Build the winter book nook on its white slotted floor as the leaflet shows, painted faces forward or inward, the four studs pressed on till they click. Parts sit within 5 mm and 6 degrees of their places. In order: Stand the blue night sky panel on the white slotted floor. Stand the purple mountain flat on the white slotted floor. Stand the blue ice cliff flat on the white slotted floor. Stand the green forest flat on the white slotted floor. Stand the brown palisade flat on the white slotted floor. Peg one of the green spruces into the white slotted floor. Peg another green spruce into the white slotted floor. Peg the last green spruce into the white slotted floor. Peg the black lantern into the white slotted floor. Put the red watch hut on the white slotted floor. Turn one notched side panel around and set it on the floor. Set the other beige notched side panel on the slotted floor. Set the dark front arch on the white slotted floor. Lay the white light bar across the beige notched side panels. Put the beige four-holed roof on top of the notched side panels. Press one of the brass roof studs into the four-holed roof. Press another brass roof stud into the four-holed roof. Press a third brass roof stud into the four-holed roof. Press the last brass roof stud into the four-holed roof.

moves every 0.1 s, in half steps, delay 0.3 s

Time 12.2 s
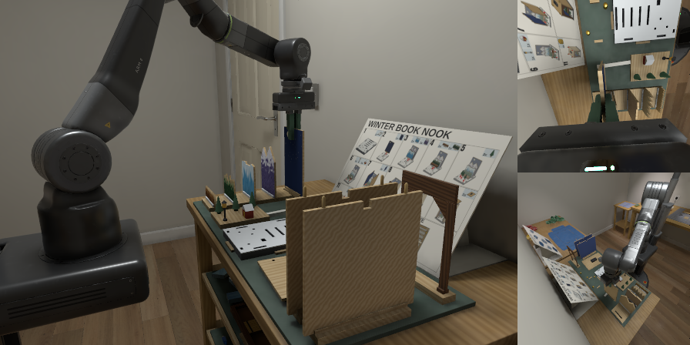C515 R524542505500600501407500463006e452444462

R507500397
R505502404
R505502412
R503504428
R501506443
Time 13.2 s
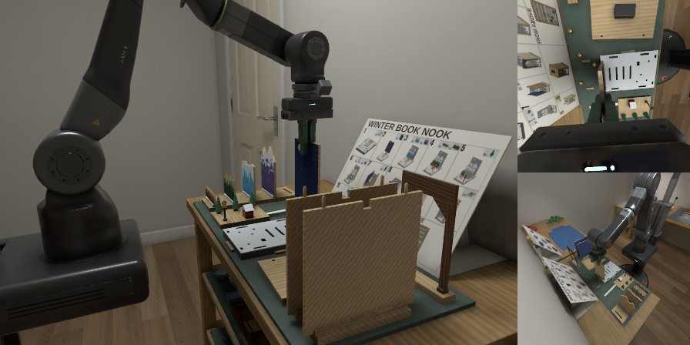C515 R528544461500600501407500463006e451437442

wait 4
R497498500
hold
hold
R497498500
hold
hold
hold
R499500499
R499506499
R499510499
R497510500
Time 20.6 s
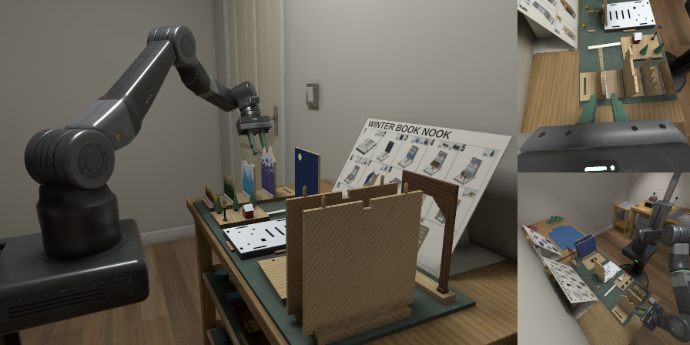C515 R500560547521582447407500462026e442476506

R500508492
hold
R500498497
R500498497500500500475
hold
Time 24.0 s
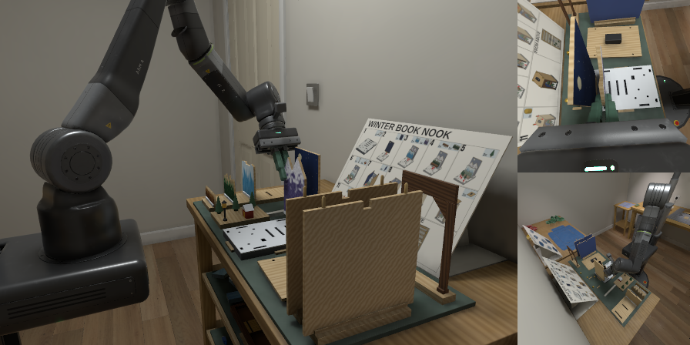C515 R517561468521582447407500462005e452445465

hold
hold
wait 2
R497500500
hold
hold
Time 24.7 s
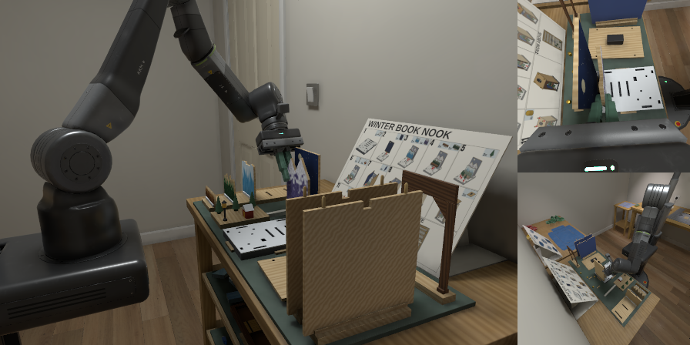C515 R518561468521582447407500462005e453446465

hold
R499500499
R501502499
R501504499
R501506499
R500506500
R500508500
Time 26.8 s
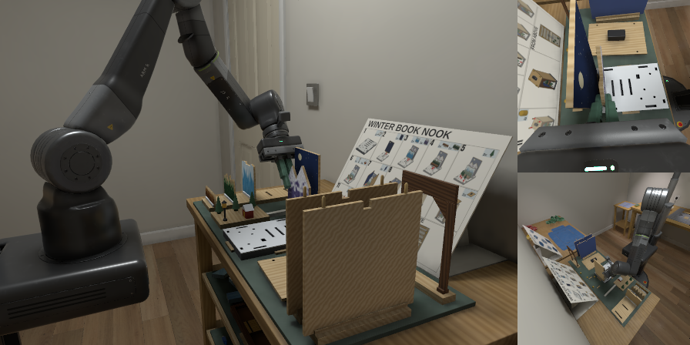C515 R519566468521582447407500462005e455448468

hold
hold
hold
hold
hold
hold
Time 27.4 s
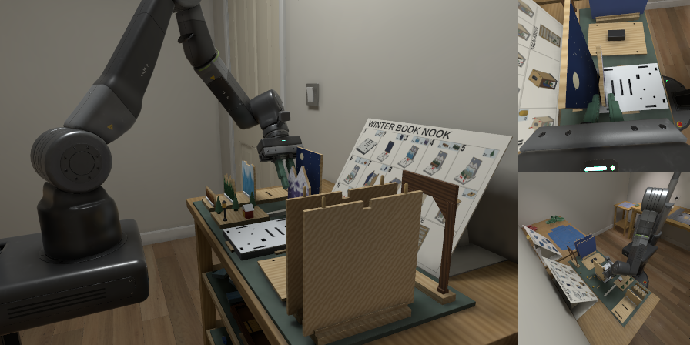C515 R519566468521582447407500462015e455448468

R497498500
R496492504
R494482511
R490466521
R484458535
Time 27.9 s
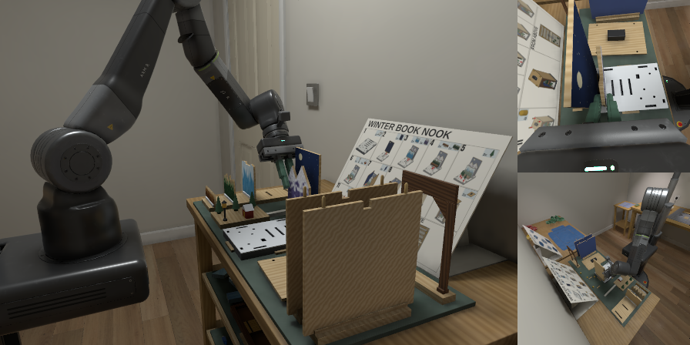C515 R518565468521582447407500462010e455448468

R473458556
R464468575
R458478589
R452486595
R451492599
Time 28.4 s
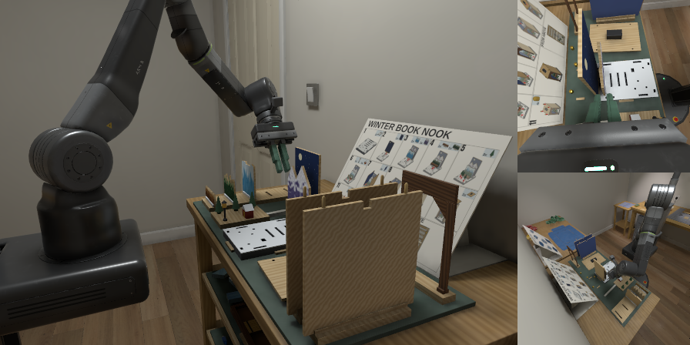C515 R514556479521582447407500462010e449446468

R451494599501500499516
R449496598
R451498596
R452502598
R451506596
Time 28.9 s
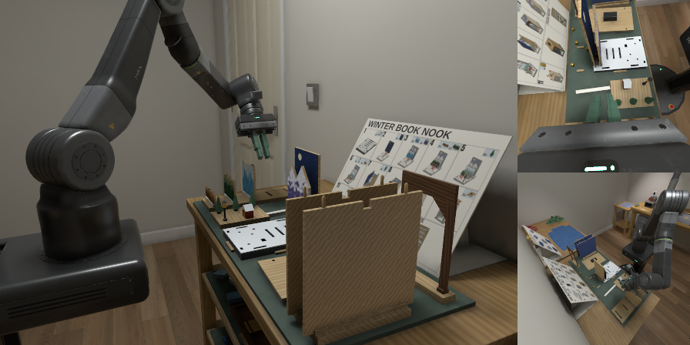C515 R501554506522582447407500462010e442449480

R452508592
R460512582
R467518564
R476520545
R485518525
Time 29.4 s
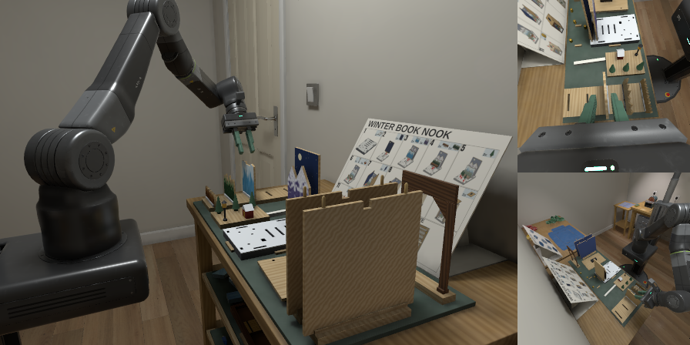C515 R488555532522582447407501462026e435458494

R493514510
hold
R499500499
hold
hold
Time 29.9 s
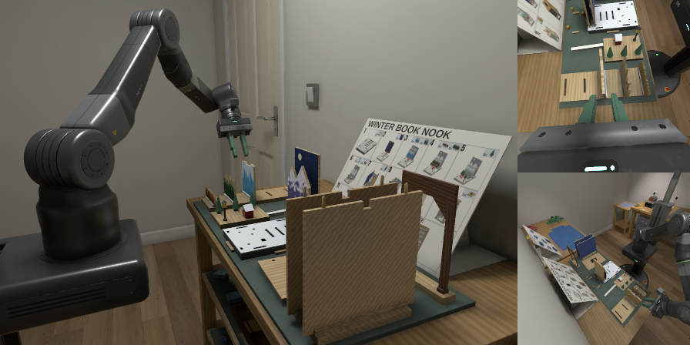C515 R483560541522582447407500462026e433466502

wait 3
R500498497
hold
hold
R502506490
R505518482
R508528476
R509534475
R506528478
R505518485
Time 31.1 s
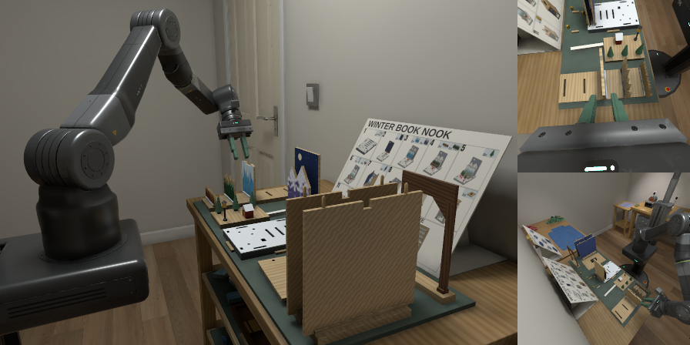C515 R484562540522582447407500462026e434466502

hold
R499500496
R497498497500500500474
hold
hold
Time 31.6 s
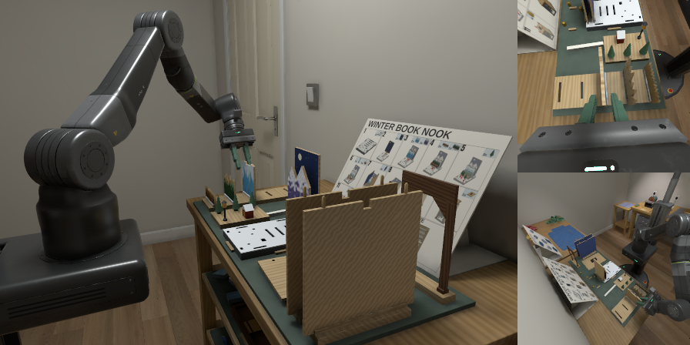C515 R486569536522582447407500462026e436467502

hold
R500498497
hold
hold
hold
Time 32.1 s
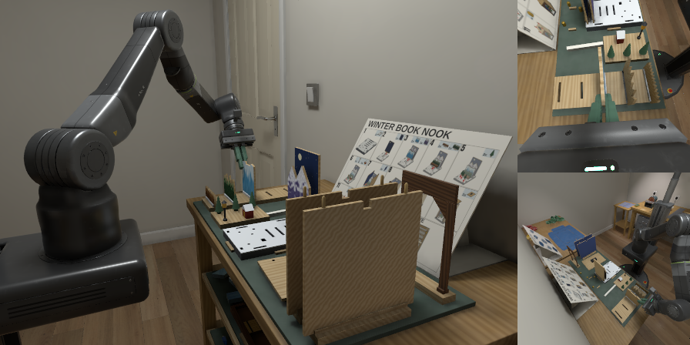C515 R486569536522582447407500462005e435467502

R499478499
R500456494
R505452479
R512462458
R523472434
R529482414
R531490405
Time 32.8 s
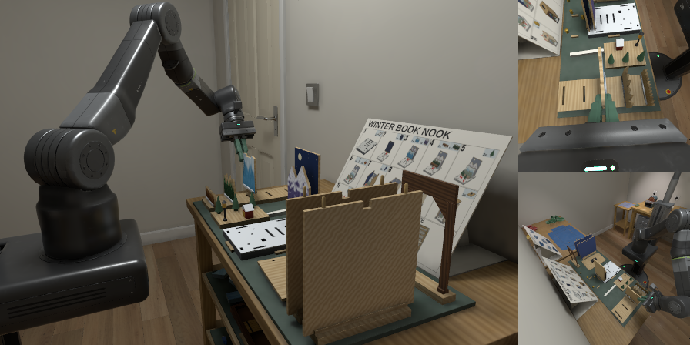C515 R487561533522582447407500462005e435463499

R532494403
R532498403
R531500402
R532502403
R531502405
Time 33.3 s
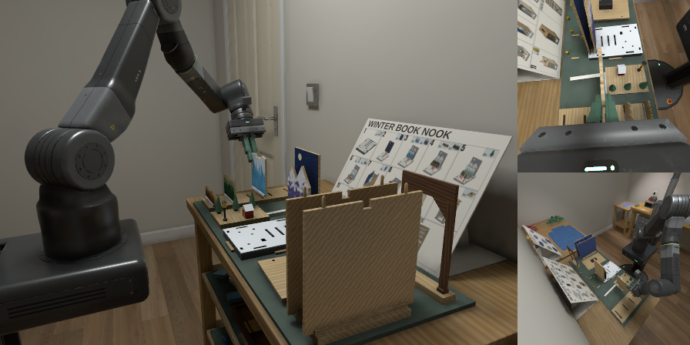C515 R495558510522582447407500462005e439452486

R531504405
R531504405
R531506410
R529506420
R524506436
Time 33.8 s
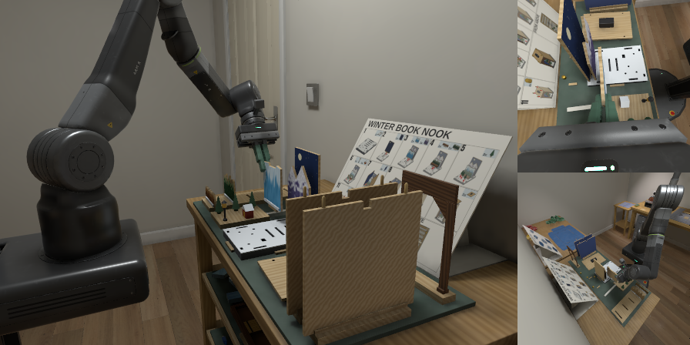C515 R504559484522582447407500462005e444446473

R520508451
R514508468
R509506483
R503502492
R500500497
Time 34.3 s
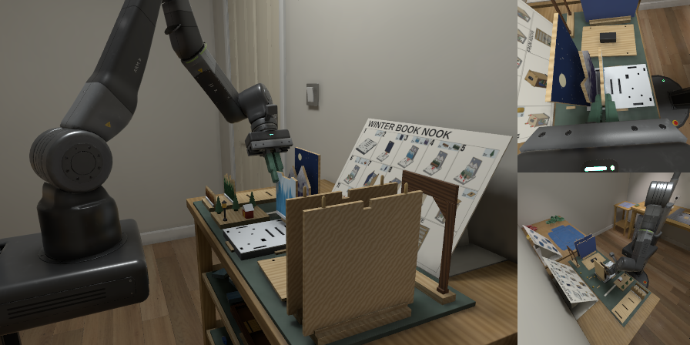C515 R511562467522582447407500462005e449444465

hold
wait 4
R497500500
hold
hold
hold
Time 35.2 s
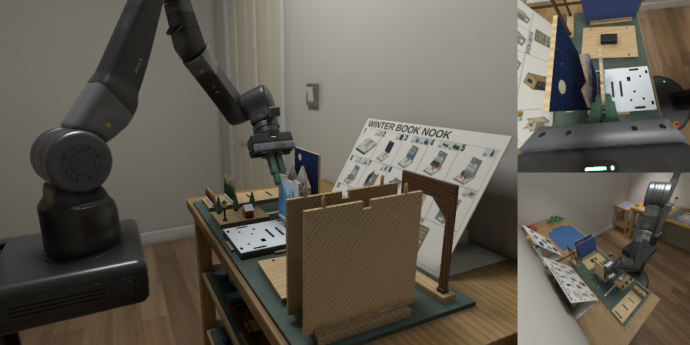C515 R513562465522582447407500462005e450444465

R499500499
R499506499
R499510499
R500510497
R500508497
R499508499
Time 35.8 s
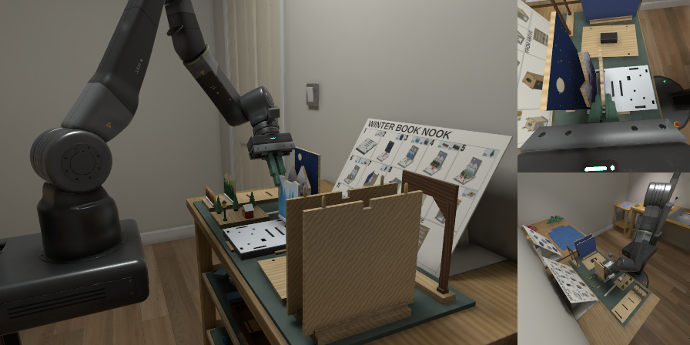C515 R512564466522582447407500462005e451445465

R499512499
R499510499
R499508499
hold
R499498499
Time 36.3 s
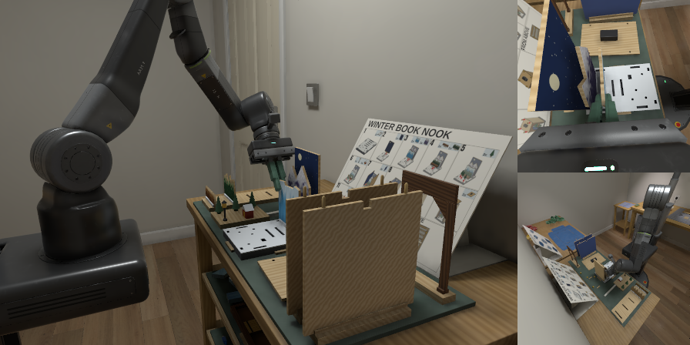C515 R513567465522582447407500462005e452446467

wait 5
R499498499500500500511
hold
R497500497
hold
hold
hold
R499498499
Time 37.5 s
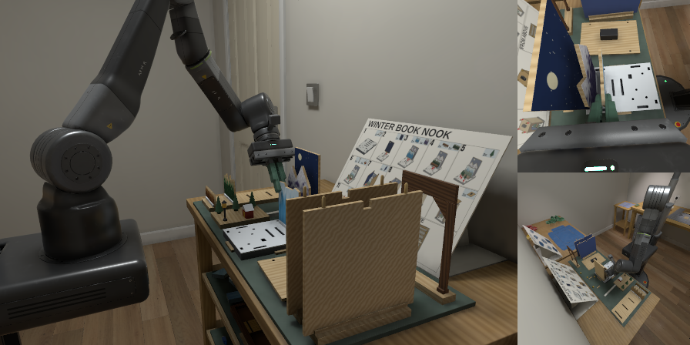C515 R513567465522582447407500462005e453447467

R499494501
R496486507
R491474514
R488462522
R481458538
R469466554
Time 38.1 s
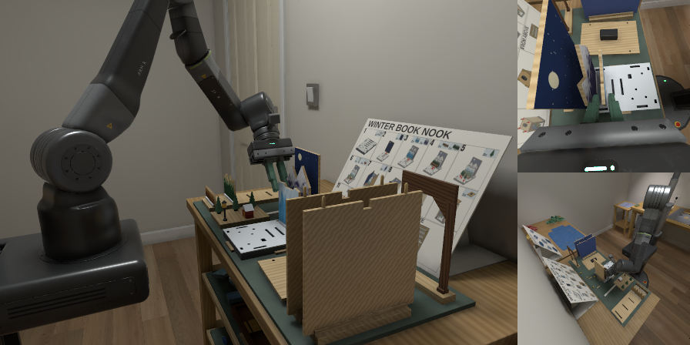C515 R512566466521582447407500462016e452446467

R457478571
R448490582
R445500588
R444504589500500500510
R443506588
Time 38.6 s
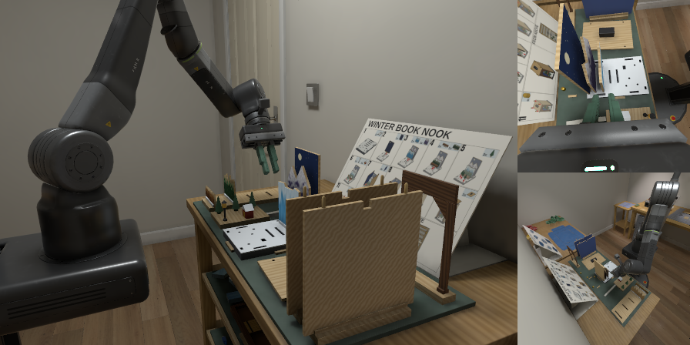C515 R506558479522582447407500462016e444444469

R443508588
R444512586
R444512586
R444514586
R444516586
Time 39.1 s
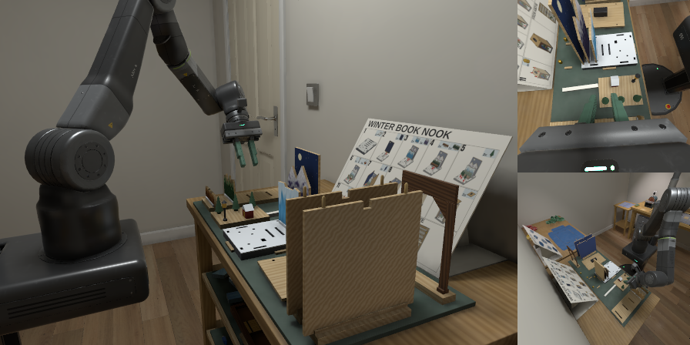C515 R490559503522582447407500462026e436448481

R446522579
R449528574
R460534557
R472538535
R486534511
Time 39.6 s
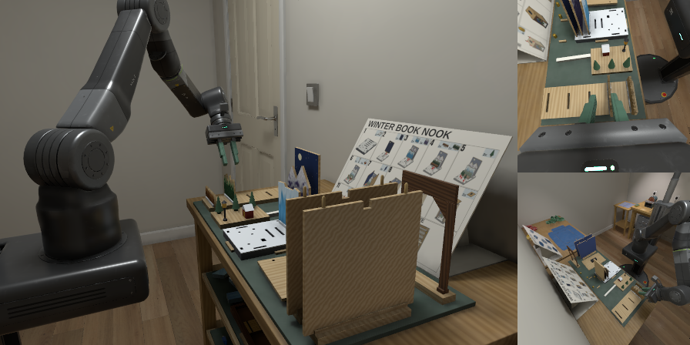C515 R475563527522582447407500462026e429457495

R496524498
R500512494
R500504494
hold
hold
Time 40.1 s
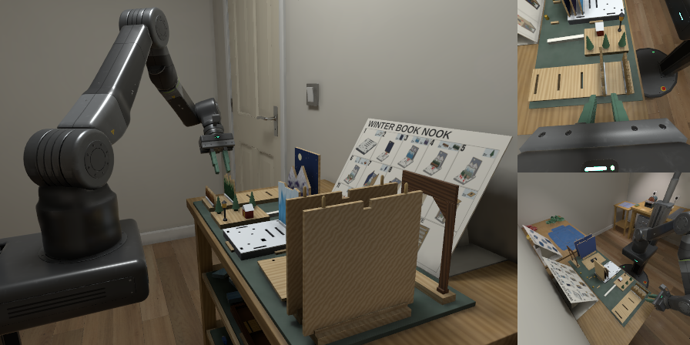C515 R469572536522582447407500462026e426465503

hold
R503508492
R505518485
R508530476
R508534473
R508528479
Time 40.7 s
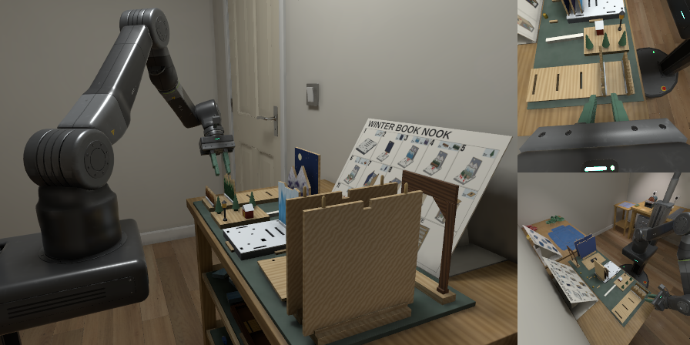C515 R469574535522582447407500462026e427465503

R505518487
R502508493
hold
hold
R499498496501500501474
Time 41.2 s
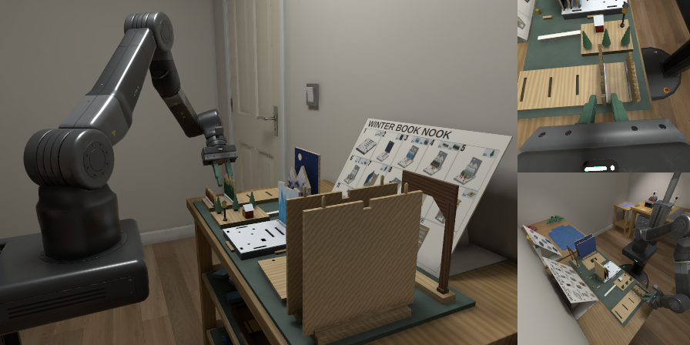C515 R471581530522582447407500462026e429467504

hold
hold
R499498499
hold
hold
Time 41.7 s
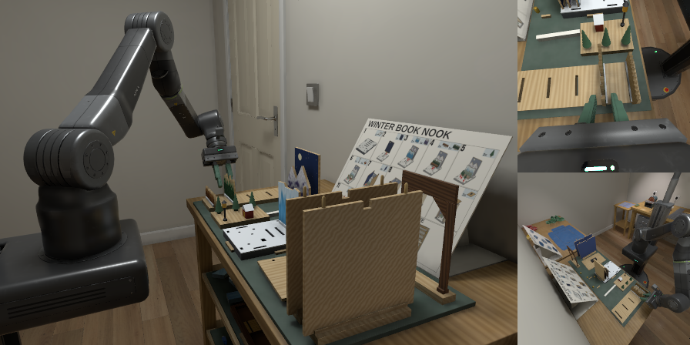C515 R471582529521582447407500462026e429467504

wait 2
R499476499
R500454497
R506436486
R511430471
R523436448
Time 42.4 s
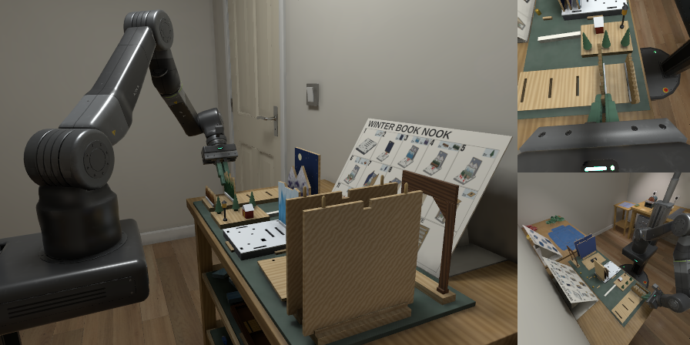C515 R471579530521582447407500462006e429466503

R533452424
R542472411
R545488405
R545500402
R544506401
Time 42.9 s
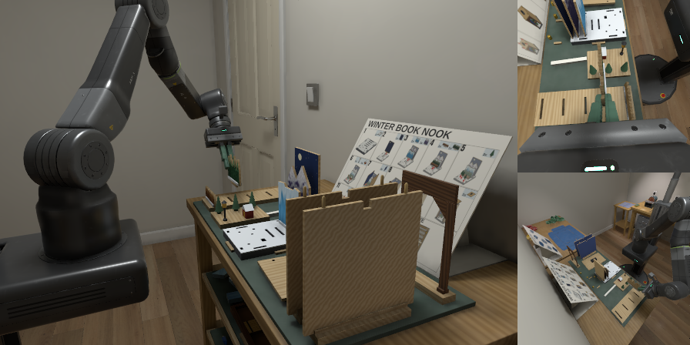C515 R477564517521582448407500462006e430454491

R545512402
R545514402
R545516405
R545518405
R545522411
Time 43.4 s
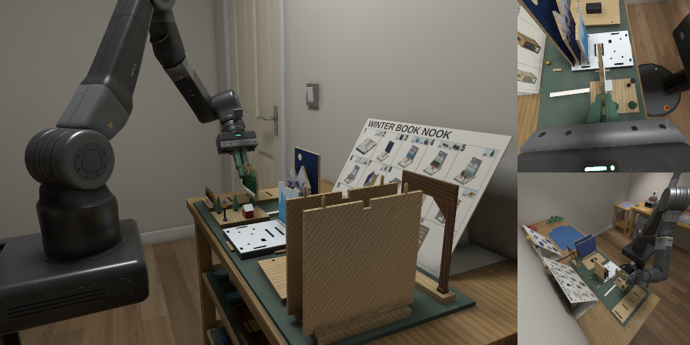C515 R490565491521582447407499462006e437447479

R543524420
R537524437
R530524453
R519520474
R512516489
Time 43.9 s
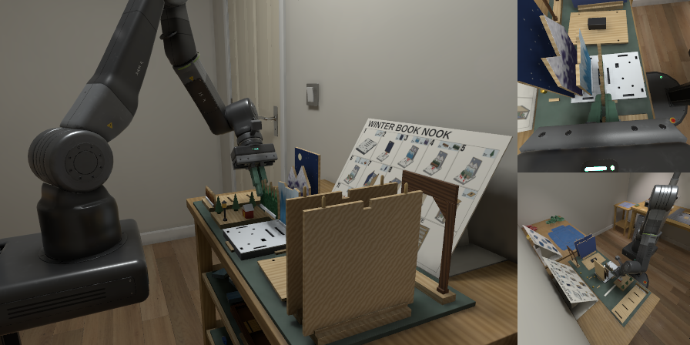C515 R502571468521582447407499462006e448446471

R504508496
hold
R499498499
hold
hold
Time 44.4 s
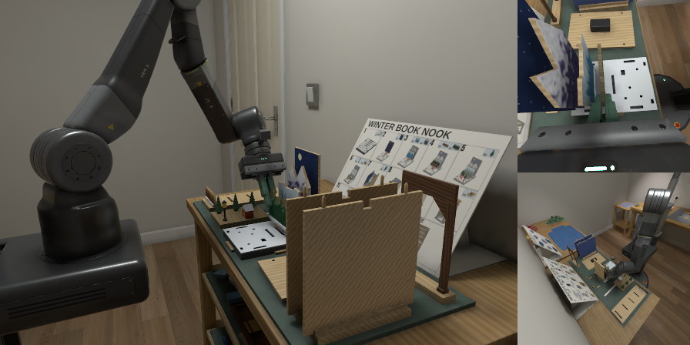C515 R506576463521582447407500462006e454449470

R499500499
R499504499
R499508499
R500508497
R500508497
R499510499
R499510499
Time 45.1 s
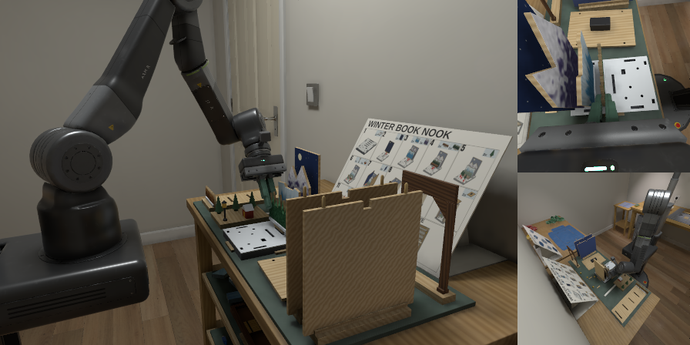C515 R506577463521582447407500462006e455450471

R499510499
R499510499
R499506499
hold
R499500499
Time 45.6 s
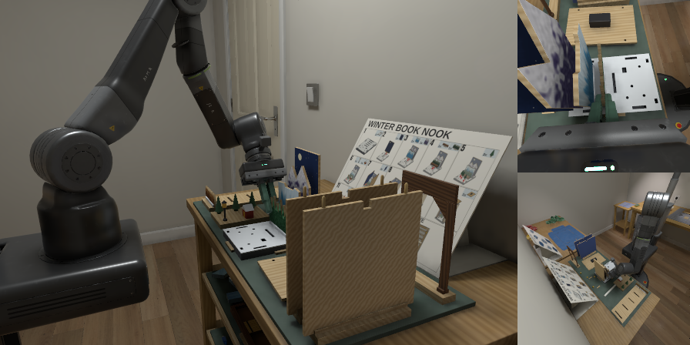C515 R506580463521582447407500462006e456451472

hold
R499500499500500500511
hold
hold
hold
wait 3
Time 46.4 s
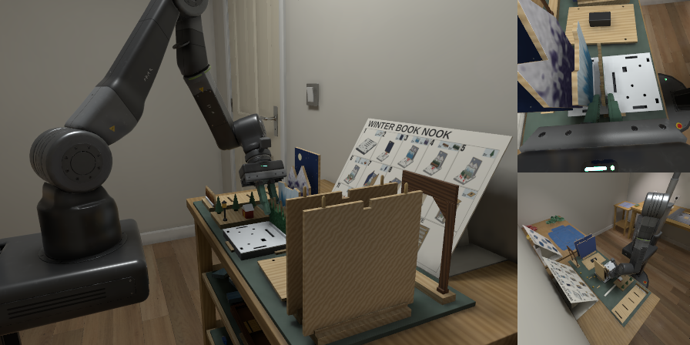C515 R506581463521582447407500462017e457452473

R497492503
R496484507
R493472515
R488460525
R476460539
R465466553
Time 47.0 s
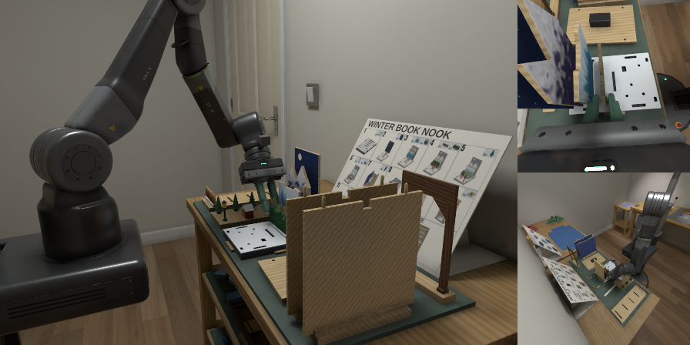C515 R506579464521582447407500462016e456451472

R450478567
R441488575
R436496578
R436500578500500500510
R436504578
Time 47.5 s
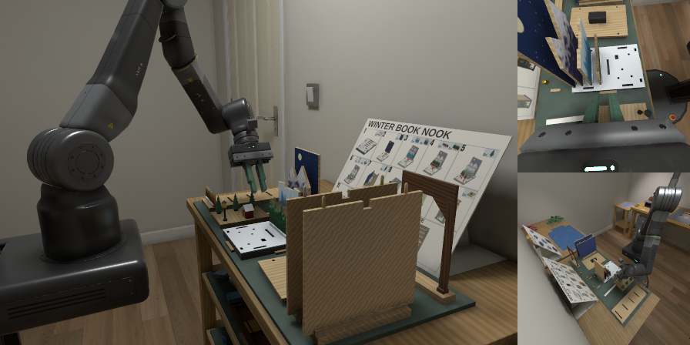C515 R497570478522582447407500462017e446447474

R436506578
R434506576
R434506576
R434508576
R436508575
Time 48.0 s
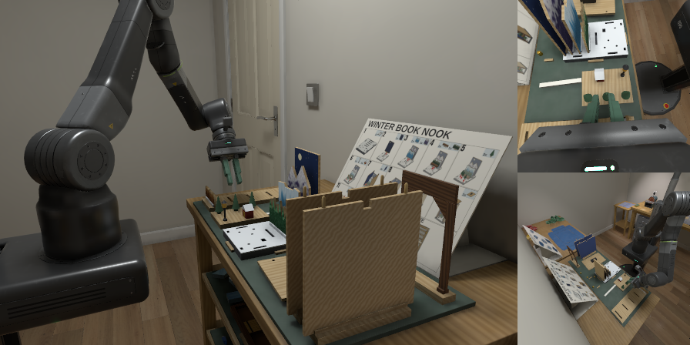C515 R479571500522582447408500462024e434450485

R439508572
R445508566
R452510554
R464510540
R475510526
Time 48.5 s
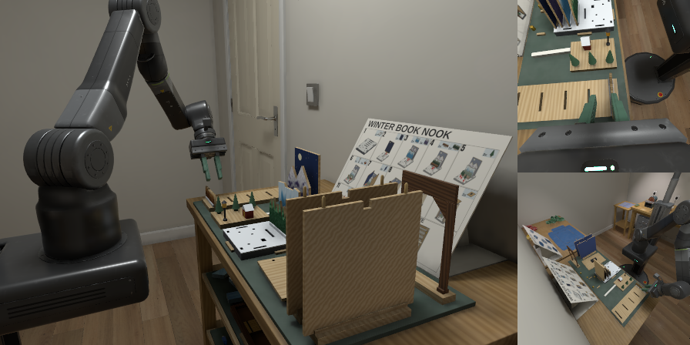C515 R462573521522582447408500462027e424456495

R485510514
R493506504
hold
hold
hold
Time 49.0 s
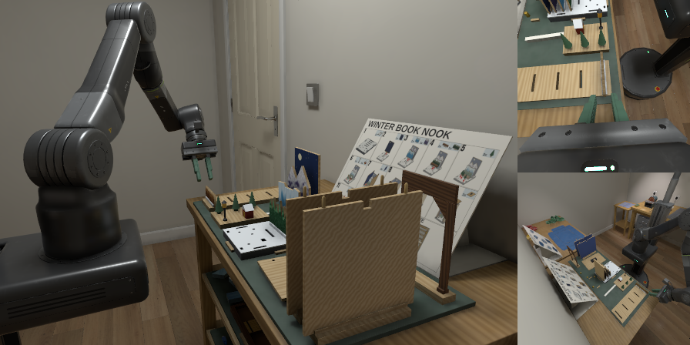C515 R454576529522582447407500462027e419461501

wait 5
R503508492
R505518485
R509530478
R509536475
R508528479
R503516486
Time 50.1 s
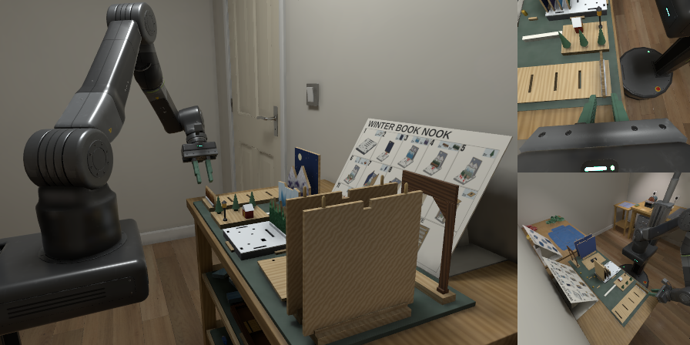C515 R455578528522582447407500462027e419462502

R500508492
R502502496
hold
R499498499500502500474
R499498499
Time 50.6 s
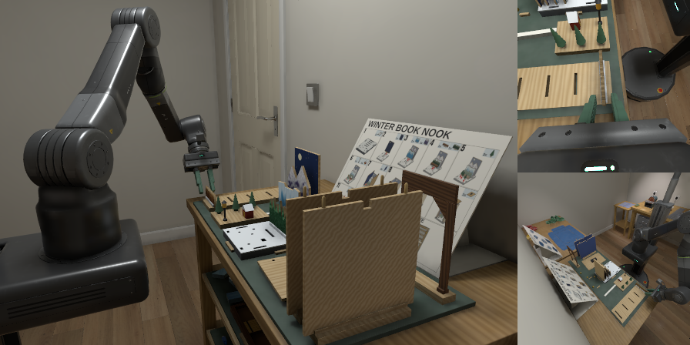C515 R457585524522582447407500462027e421464503

hold
hold
hold
hold
hold
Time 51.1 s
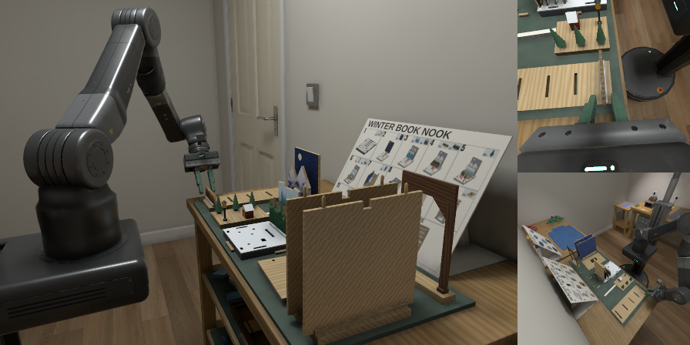C515 R457585524521582447407500463027e421464503

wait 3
R500478497
R502454496
R506434486
R515428472
R528438451
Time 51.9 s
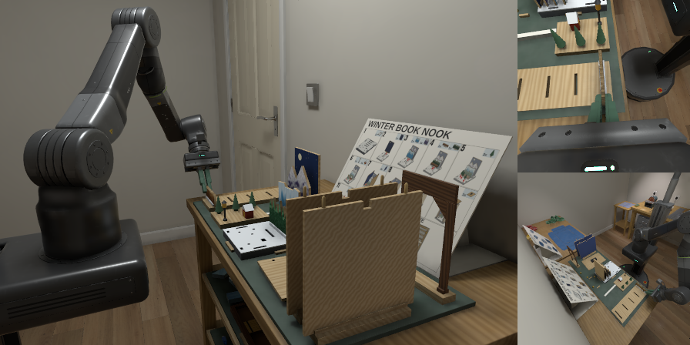C515 R457583524521582447407500463006e421463502

R539456430
R549476415
R553490408
R555502407
R553508405
